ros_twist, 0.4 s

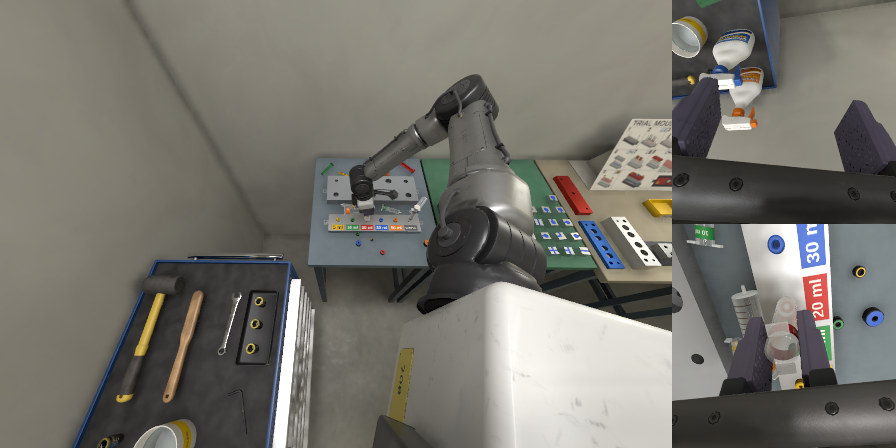R 222 -566 104, -25 -8 -97, -32 95 0, 23. L 338 487 578, 0 0 -100, 0 100 0, 94. Base. Head -71 60. Camera 182 -63 824, 16 -48 -86, -95 -32 0

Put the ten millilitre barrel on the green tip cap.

right_twist: {linear: {x: 0.002, y: 0.001, z: 0.013}, angular: {x: 0.00, y: 0.00, z: 0.00}}
right_gripper: {position: 0.037}
left_twist: {linear: {x: 0.000, y: 0.000, z: 0.000}, angular: {x: 0.00, y: 0.00, z: 0.00}}
left_gripper: {position: 0.094}
cmd_vel: {linear: {x: 0.000, y: 0.000}, angular: {z: 0.000}}
head: {pan: 0.00, tilt: 0.00}
